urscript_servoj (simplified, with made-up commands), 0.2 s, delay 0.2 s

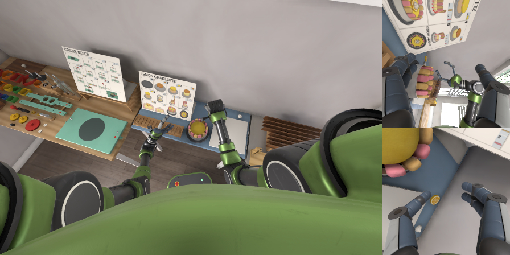R joints -5 -1 104 -9 -100 -11, 552 -196 141, 66 5 -75, 71 30 64, 59, tips 0 -39 146, 12 37 146, -12 37 146. L joints 6 -1 54 141 -92 41, 511 82 152, 66 -75 1, 0 1 100, 116, tips 0 67 146, 12 -66 147, -12 -65 147. Torso joints 770. Base. Camera 92 -8 933, 41 -6 -91, -14 -99 0
right: servoj([-0.0928, -0.0140, 1.8072, -0.1596, -1.7530, -0.2006])
right: rq_move(136)
right: set_thumb([0.000, -0.039, 0.146])
right: set_index([0.012, 0.037, 0.146])
right: set_middle([-0.012, 0.037, 0.146])
left: servoj([0.1021, -0.0098, 0.9356, 2.4695, -1.6093, 0.7128])
left: rq_move(20)
left: set_thumb([0.000, 0.067, 0.146])
left: set_index([0.012, -0.066, 0.147])
left: set_middle([-0.012, -0.065, 0.147])
set_torso([0.770])
set_base([0.000, 0.000, 0.0000])

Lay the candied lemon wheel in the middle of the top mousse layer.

right: servoj([-0.0458, 0.1967, 1.4399, -0.6208, -1.6010, -0.9344])
right: rq_move(135)
right: set_index([0.012, 0.038, 0.146])
right: set_middle([-0.012, 0.038, 0.146])
left: set_middle([-0.012, -0.066, 0.147])
set_base([0.000, 0.000, -0.0001])
